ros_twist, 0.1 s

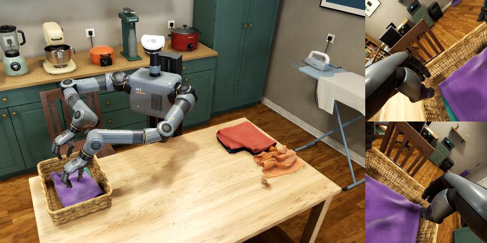R 600 -249 938, 8 -6 -99, 81 -58 10, 22, tips 17 30 123, 25 68 124, 6 69 124, -15 69 121. L 727 -92 934, 6 -3 -100, -78 62 -7, 27, tips 17 -25 124, 25 -68 125, 6 -69 124, -15 -69 121. Base. Camera 1532 722 1915, -80 -29 -53, -36 93 3

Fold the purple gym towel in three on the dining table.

right_twist: {linear: {x: 0.096, y: -0.017, z: 0.028}, angular: {x: -0.18, y: -0.24, z: 0.18}}
right_gripper: {position: 0.026}
right_thumb: {thumb_x: -0.004, thumb_y: -0.058, thumb_z: 0.013}
right_index: {index_x: -0.002, index_y: 0.020, index_z: 0.011}
right_middle: {middle_x: 0.000, middle_y: 0.006, middle_z: 0.011}
right_ring: {ring_x: 0.000, ring_y: 0.000, ring_z: 0.000}
left_twist: {linear: {x: 0.073, y: -0.048, z: 0.023}, angular: {x: -0.06, y: -0.10, z: 0.10}}
left_gripper: {position: 0.027}
left_thumb: {thumb_x: 0.000, thumb_y: 0.000, thumb_z: 0.000}
left_index: {index_x: 0.000, index_y: 0.000, index_z: 0.000}
left_middle: {middle_x: 0.000, middle_y: 0.000, middle_z: 0.000}
left_ring: {ring_x: 0.000, ring_y: 0.000, ring_z: 0.000}
cmd_vel: {linear: {x: 0.000, y: 0.000}, angular: {z: 0.00}}
